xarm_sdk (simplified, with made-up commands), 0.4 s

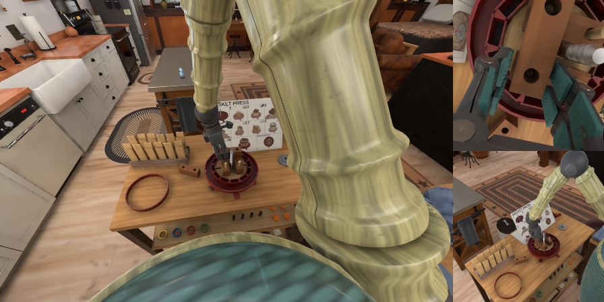R 623 -179 157, -4 -22 -97, -98 18 0, 46. Base. Camera 126 -27 704, 65 -23 -72, -33 -94 0
arm.set_servo_cartesian([623.0, -178.8, 156.5, 179.9, -12.9, -100.1])
arm.set_gripper_position(346)
base.move(0.0, 0.0, 0.0)

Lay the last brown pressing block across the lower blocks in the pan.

arm.set_servo_cartesian([626.0, -163.1, 197.0, 180.0, -12.9, -90.5])
arm.set_gripper_position(437)
